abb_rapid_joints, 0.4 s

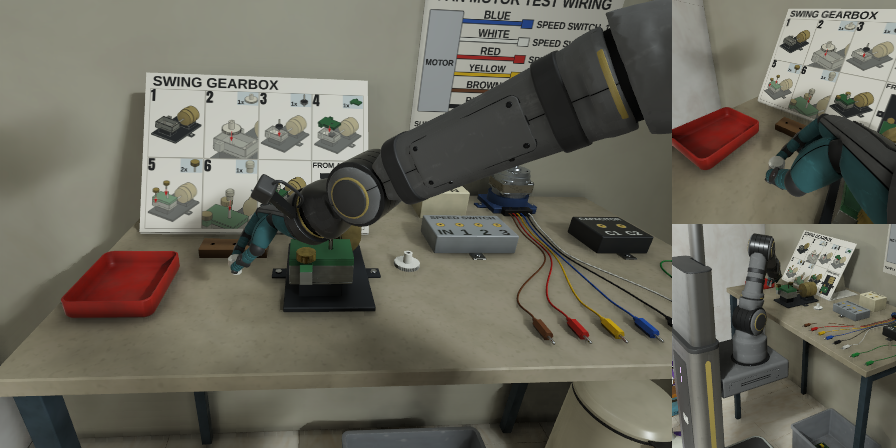R joints -21 14 26 111 -11 3 57, 405 408 920, -9 63 -77, 98 19 3, 4, tips 13 28 104, 13 51 105, 5 38 53. Torso joints 428. Base. Camera -33 319 1179, 90 -8 -42, -7 -100 4
MoveAbsJ [-20.9,13.8,26.2,111.0,-11.2,3.3,56.7], vmax, fine, tool0;
g_MoveTo 4.1;
Set_thumb [12.5,28.2,104.1];
Set_index [13.0,51.4,104.7];
Set_middle [5.5,38.3,52.6];
Set_torso [427.9];
Set_base [0.0,0.0,0.0];

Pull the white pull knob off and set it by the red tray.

MoveAbsJ [-22.9,26.2,29.7,102.7,-14.5,1.2,51.7], vmax, fine, tool0;
g_MoveTo 0.0;
Set_thumb [16.7,59.3,88.1];
Set_index [18.2,23.2,89.3];
Set_middle [5.4,37.8,53.2];
Set_base [0.2,0.2,0.0];
